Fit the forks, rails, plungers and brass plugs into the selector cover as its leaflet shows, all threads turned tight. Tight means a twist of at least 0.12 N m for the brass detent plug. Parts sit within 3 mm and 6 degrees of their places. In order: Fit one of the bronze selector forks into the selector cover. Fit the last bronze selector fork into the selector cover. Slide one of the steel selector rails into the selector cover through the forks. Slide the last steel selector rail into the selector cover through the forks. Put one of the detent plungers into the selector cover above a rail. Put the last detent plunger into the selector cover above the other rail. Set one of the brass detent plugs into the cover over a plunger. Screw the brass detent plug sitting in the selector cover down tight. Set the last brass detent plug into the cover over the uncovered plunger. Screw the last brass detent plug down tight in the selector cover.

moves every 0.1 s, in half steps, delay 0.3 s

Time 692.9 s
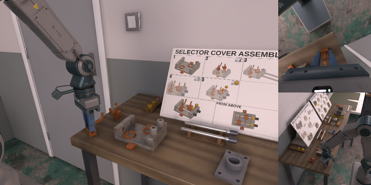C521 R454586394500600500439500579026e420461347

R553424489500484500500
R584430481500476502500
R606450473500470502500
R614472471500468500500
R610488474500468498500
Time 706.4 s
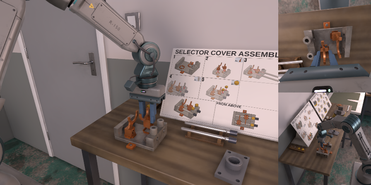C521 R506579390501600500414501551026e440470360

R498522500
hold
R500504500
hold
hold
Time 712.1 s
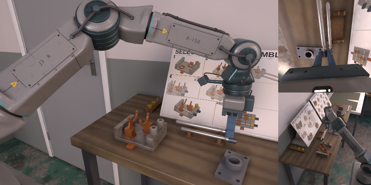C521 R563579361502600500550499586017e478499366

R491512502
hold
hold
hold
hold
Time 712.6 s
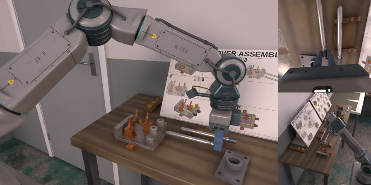C521 R556587361501600500551499586017e473497369

R495500503
R491500506502500502500
R488500510
R486498509
R484498509
R484498507
R491500504
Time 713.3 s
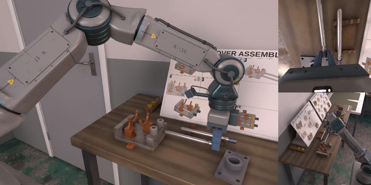C521 R554587362500600501551499586017e472496370

R496500501
hold
hold
R484498509
R467498520
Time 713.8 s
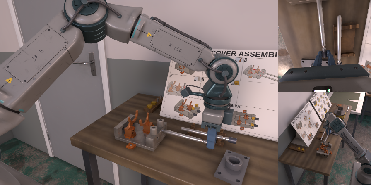C521 R552587363500600501551499586017e470495370

R449498528
R442498533
R438500534
R437500536
R437500536e447480517
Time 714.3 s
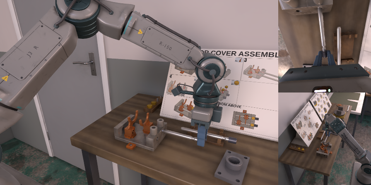C521 R544587368500600501551499586017e465492372

R438500534
R444500531
R454500525
R465500519
R475502513
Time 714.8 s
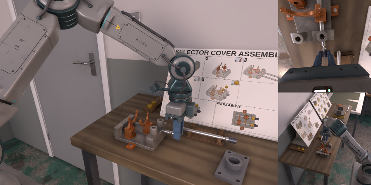C521 R528587377500600501551499586017e452486376

R488500508
R495502503500500500500
hold
hold
R500502500500500500510
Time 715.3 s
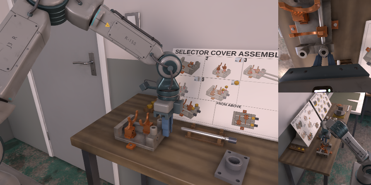C521 R522587381500600501551499586017e446483376

hold
hold
hold
hold
hold
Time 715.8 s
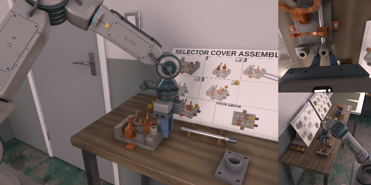C521 R522587381501600501551499586027e445483377

R504486499
R507472497
R505456497
R509450496500500500503
R539458490
R576474481
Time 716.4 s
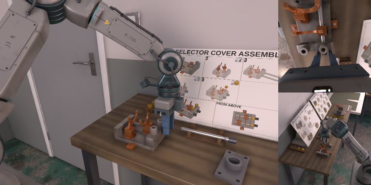C521 R522583381501600501551499586027e445482376

R608492472
R625500467500498500500e600560501
R630504464e606570492
R627506468
R611508470
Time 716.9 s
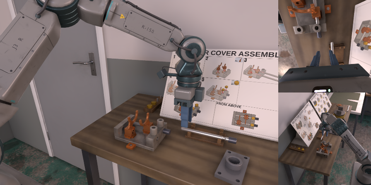C521 R543576375500600500550500586030e459488373

R589510476
R556514485
R530516494
R511512498
R504504499
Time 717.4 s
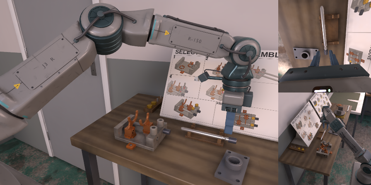C521 R568578367500600500550500587030e481504367

hold
hold
hold
R500520500500498500500
R500540500
R500548500
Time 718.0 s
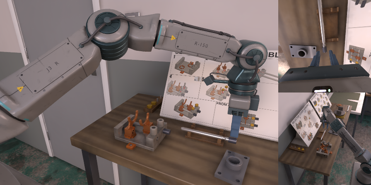C521 R570580367501600501550499587030e482506366

R500536502
R500520500
R500508500498500500500
hold
R500498500500500500470
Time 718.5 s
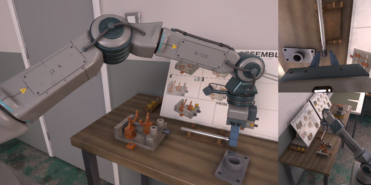C521 R570588367501600501549499587030e484508367

hold
R500500500
hold
hold
hold
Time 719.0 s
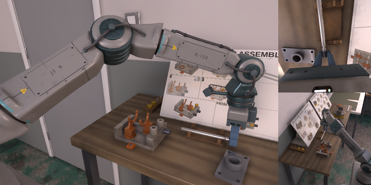C521 R570589367501600500549499587017e484509367

R498480500
R495462495
R476448470e476460497
R455452441
R435468421500502500500
R426492415
R431522438500502502500
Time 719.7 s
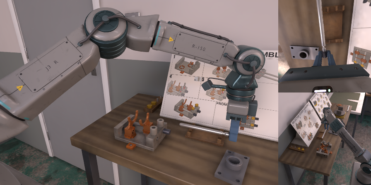C521 R567581363501600500549499587017e481505367

R445538470
R466538495
R481528502
R491514502
hold
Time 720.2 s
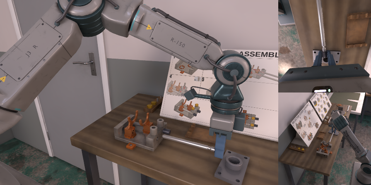C521 R551584349501600500550499586017e471491365

hold
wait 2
R497500504
R492502507502500502500
R488500510
R484498509
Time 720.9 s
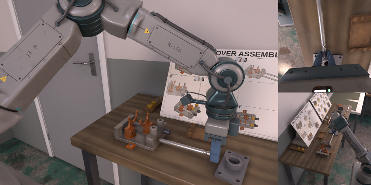C521 R549587349501600500550500586017e470491365

R484498509
R486498507
R491498504
hold
hold
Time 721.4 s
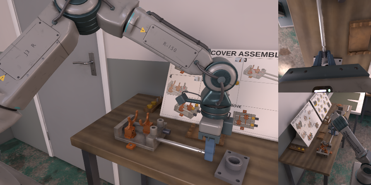C521 R546587352500600501551499586017e468490366

hold
R484500509
R465500519
R449498528e459482518
R442498533e451480518
R437498536
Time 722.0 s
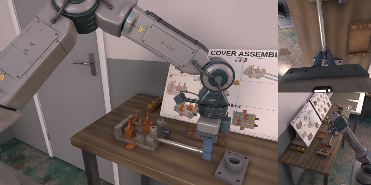C521 R544587353500600501551499586017e466488367

R437498536
R437498536
R439500536
R444498531
R454498525
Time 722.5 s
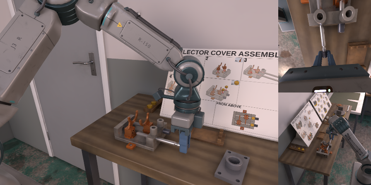C521 R530587361501600501550499586017e454483370

R465498519
R477498513
R486500507
hold
hold
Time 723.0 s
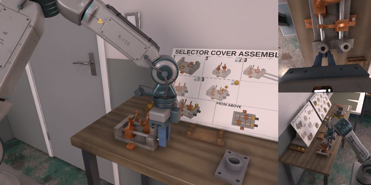C521 R516587370500600501550499587017e443478371

hold
R500500500500500500510
hold
hold
hold
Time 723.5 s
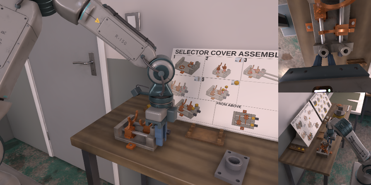C521 R515587370500600500550499586023e443478371

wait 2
R502488498
R507472497
R504450499
R500434500
R499420504
